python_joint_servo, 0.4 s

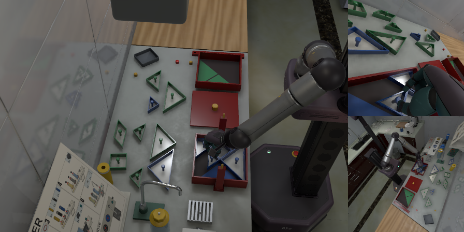R joints -79 59 -37 97 -7 39 109, 435 286 71, 0 0 -100, 67 -74 0, 10, tips 15 30 124, 15 65 126, 6 45 64, -10 42 58, -21 40 53. Torso joints 745. Base. Camera 488 1201 1363, 7 -64 -76, -99 -10 0
arm.servo_j([-1.372, 1.036, -0.649, 1.687, -0.130, 0.683, 1.902])
arm.gripper.move(0.010)
arm.move_thumb(0.015, 0.030, 0.124)
arm.move_index(0.015, 0.065, 0.126)
arm.move_middle(0.006, 0.045, 0.064)
arm.move_ring(-0.010, 0.042, 0.058)
arm.move_little(-0.021, 0.040, 0.053)
torso.move(0.745)
base.move(0.000, 0.000, 0.000)

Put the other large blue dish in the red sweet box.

arm.servo_j([-1.344, 0.917, -0.660, 1.755, -0.271, 0.509, 1.677])
arm.move_thumb(0.015, 0.029, 0.125)
arm.move_index(0.015, 0.066, 0.126)
arm.move_middle(0.006, 0.043, 0.073)
arm.move_ring(-0.010, 0.039, 0.064)
arm.move_little(-0.022, 0.039, 0.057)
